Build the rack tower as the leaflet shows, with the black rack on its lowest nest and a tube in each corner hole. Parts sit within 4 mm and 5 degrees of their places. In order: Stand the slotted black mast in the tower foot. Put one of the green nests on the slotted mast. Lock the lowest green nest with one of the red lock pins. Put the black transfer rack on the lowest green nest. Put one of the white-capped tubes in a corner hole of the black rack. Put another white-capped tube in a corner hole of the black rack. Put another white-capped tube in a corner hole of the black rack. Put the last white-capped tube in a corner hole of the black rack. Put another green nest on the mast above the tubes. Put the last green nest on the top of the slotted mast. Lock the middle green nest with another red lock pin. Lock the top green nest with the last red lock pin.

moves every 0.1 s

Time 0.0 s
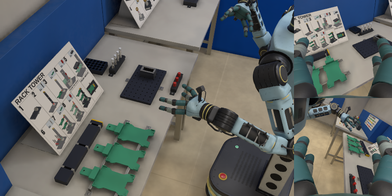C544 R600688572461509409416457532112t519434631i519566631m481566631r481434631e661744600 L525706473427516566568516571112t519566631i519434631m481434631r481566631e632734437

R501500500 L501499500
B504500497
B514501488
B529502477
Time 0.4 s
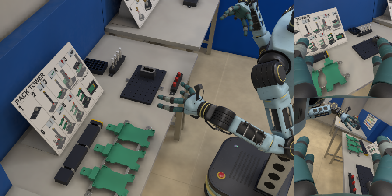C544 R600688573459509409416457533112t519434631i519566631m481566631r481434631e661744600 L523705475428515567569516570112t519566631i519434631m481434631r481566631e629734438

B542502466
B552502459
B557502454
B559502453
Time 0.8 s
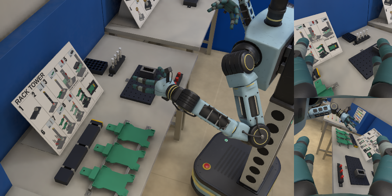C544 R586688592448509415421457544112t519434631i519566631m481566631r481434631e652744609 L497706505437516576578516561112t519566631i519434631m481434631r481566631e602734451

B556502454
B549502460
B539502468
B526502479
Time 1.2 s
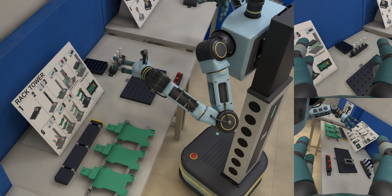C544 R578688609439509421426457553112t519434631i519566631m481566631r481434631e645744619 L480706532446516583584516552112t519566631i519434631m481434631r481566631e577734468

B512501490
hold
hold
L501500500
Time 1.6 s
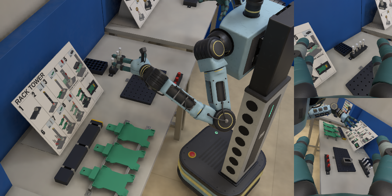C544 R579688609438509422427457553112t519434631i519566631m481566631r481434631e644744620 L480705533447516583584516551112t519566631i519434631m481434631r481566631e573734471

hold
hold
hold
hold
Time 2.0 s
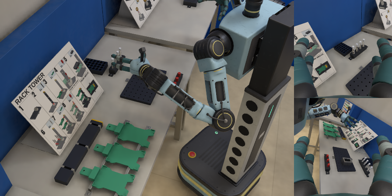C544 R578688610438509422427457553112t519434631i519566631m481566631r481434631e644744620 L479706533447516583584516551112t519566631i519434631m481434631r481566631e573734471

L498502495497500500500t500495500i500505500m500505500r500495500
L494505490493500500500t500488500i500512500m500512500r500488500
L487511481485499500500t500488500i500512500m500512500r500488500
L482516472479499500500t500489500i500511500m500511500r500489500
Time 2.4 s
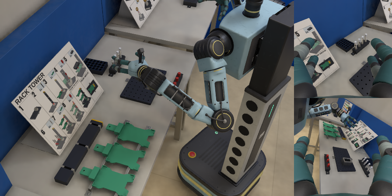C544 R578688610438509422427457553112t519434631i519566631m481566631r481434631e644744620 L477708530447524581584521549093t519554631i519445631m481445631r481555631e571733469

L477521464473499499500t500489500i500511500m500511500r500489500
L474523459470500499500t500489500i500511500m500511500r500489500
L472524458468501498500t500490500i500511500m500511500r500489500
L471525457467502498500t500495500i500509500m500509500r500491500
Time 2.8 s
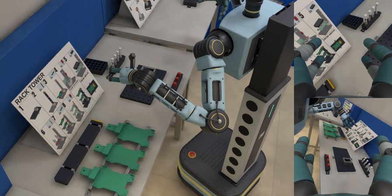C544 R578688610438509422427457553112t519434631i519566631m481566631r481434631e644744620 L469715519447546572585533541071t519543631i519456631m481456631r481545631e563726460

L471525457466503497500t500497500i500503500m500503500r500497500
L471526457466504496500t500493499i500509499m500509499r500491499e465475484
L471525457467505495500t500485498i500521497m500521497r500479497e463476488
L471526457467505494500t500501500i500499500m500499500r500501500e463476491
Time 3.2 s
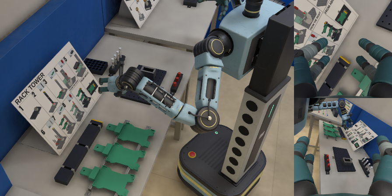C544 R578688610438509422427457553112t519434631i519566631m481566631r481434631e644744620 L459726503453573550588542521045t519531630i519470630m481470630r481530630e552717454

L470526457468506494500i500494500m500494500r500506500e461479496
L470526457468507493500e461477498
L471526458468508492500e461476500
L471526458468509490500e460477504
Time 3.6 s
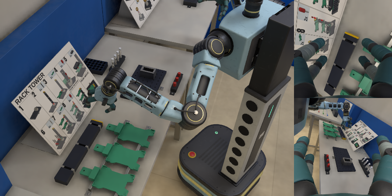C544 R578688610438509422427457553112t519434631i519566631m481566631r481434631e644744620 L449735489463589525592538499063t519540631i519461631m481461631r481539631e540710453

L471526458469509489500e458475507
L471526458470510488500
L471527458471510487500
L472528458471510486500e456468517
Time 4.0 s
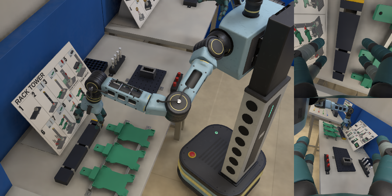C544 R578688610438509422427457553112t519434631i519566631m481566631r481434631e644744620 L440743477476597502595524481063t519540631i519461631m481461631r481539631e526701455

L474527461474510487500e457470521
L477525466477508489500e460469523
L484519474484506492500
L490514482489504495500
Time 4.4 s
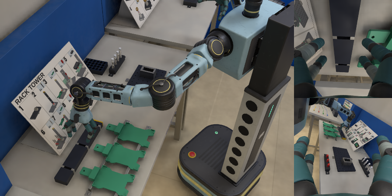C544 R578688610438509422427457553112t519434631i519566631m481566631r481434631e644744620 L432752464490597478594502467063t519540631i519461631m481461631r481539631e514691462

hold
hold
hold
L501500500
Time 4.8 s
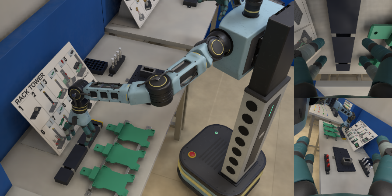C544 R578688610438509422427457553112t519434631i519566631m481566631r481434631e644744620 L431754462491596474594500466063t519540631i519461631m481461631r481539631e511688464

hold
hold
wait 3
L503498500
L503497500
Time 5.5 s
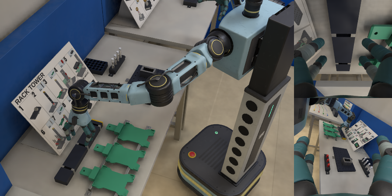C544 R578688610438509422427457553112t519434631i519566631m481566631r481434631e644744620 L431754463491596474594500466063t519540631i519461631m481461631r481539631e511688464

hold
hold
hold
L501504499
L501510498
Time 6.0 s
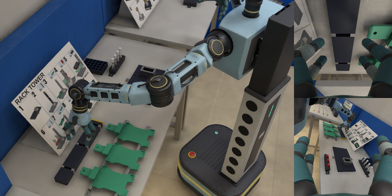C544 R578688610438509422427457553112t519434631i519566631m481566631r481434631e644744620 L432754463491596474594500466063t519540631i519461631m481461631r481539631e511689464

L501519497
L501525497
L501527497
L501526497
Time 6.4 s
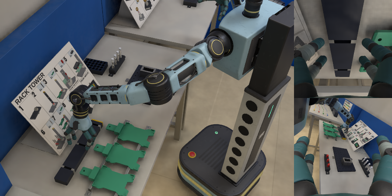C544 R578688610438509422427457553112t519434631i519566631m481566631r481434631e644744620 L431761462491596474594500466063t519540631i519461631m481461631r481539631e509687465

L501520498
L501513498500499501500
L501506499
hold
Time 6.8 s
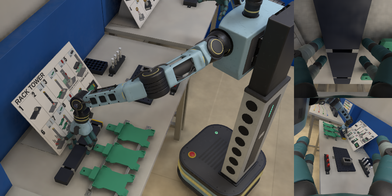C544 R578688610438509422427457553112t519434631i519566631m481566631r481434631e644744620 L431767461491596474594500466063t519540631i519461631m481461631r481539631e507684468

L501500500500500500500
Lt500494500i500505500m500505500r500494500
Lt500489500r500490500
Lt500494500i500505500m500505500r500495500
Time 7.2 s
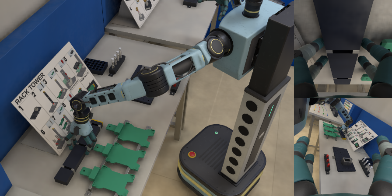C544 R578688610438509422427457553112t519434631i519566631m481566631r481434631e644744620 L431767461491596474594500466055t519535631i519463631m481463631r481535631e506683469

Lt500495500i500505500m500505500r500495500
Lt500501500i500505500m500505500r500500501
Lt500495499i500507499m500507499r500493499
Lt500485497i500521496m500521496r500478495
Lt500476493i500533490m500533490r500465488
Lt500475492i500536488m500536488r500463486
Li500535488m500535488r500465487
Lt500478494i500534489m500534489r500466488
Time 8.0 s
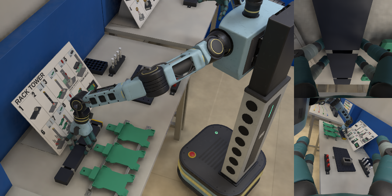C544 R578688610438509422427457553112t519434631i519566631m481566631r481434631e644744620 L431767461490596474594500466048t519531630i519467631m481467631r481531631e506683469

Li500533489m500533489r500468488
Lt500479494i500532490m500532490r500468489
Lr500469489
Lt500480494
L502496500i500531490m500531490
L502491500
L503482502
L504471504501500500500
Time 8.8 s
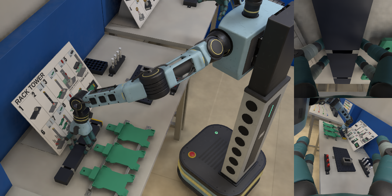C544 R577688609438509422427457553112t519434631i519566631m481566631r481434631e644744620 L431766461491596474594500466048t519531630i519467631m481467631r481531631e508685467

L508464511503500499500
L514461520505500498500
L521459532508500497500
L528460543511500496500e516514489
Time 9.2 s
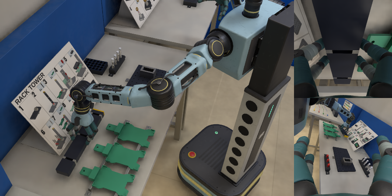C544 R578688609438509422427457553112t519434631i519566631m481566631r481434631e644744620 L434755467493597479594500466048t519531630i519467631m481467631r481531631e513692462

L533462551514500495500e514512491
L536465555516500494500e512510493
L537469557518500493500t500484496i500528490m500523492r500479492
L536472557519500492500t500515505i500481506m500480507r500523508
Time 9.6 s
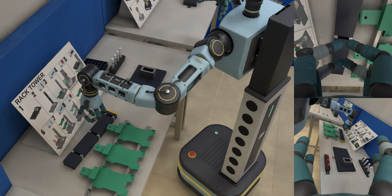C544 R578688610438509422427457553112t519434631i519566631m481566631r481434631e644744620 L445744484497600495594501466000t519511625i519496622m481493624r481505623e518696460

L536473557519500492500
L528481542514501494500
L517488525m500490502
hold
